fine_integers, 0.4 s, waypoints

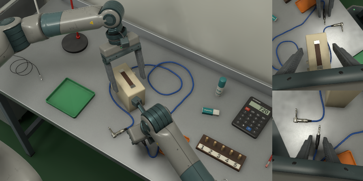R 495 -138 16, 15 27 -95, 86 -51 -1, 36. L 618 -7 110, -17 -34 -93, -90 44 0, 100. Camera -10 -438 1134, 49 31 -82, 54 -84 0
49522,-13774,1626,-25725,-14567,-4020,3603,61782,-697,10958,14779,-23787,2897,10000

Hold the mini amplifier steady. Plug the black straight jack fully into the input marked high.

49523,-13800,1635,-25734,-14562,-4037,3,61806,-670,10951,14773,-23770,2842,5981
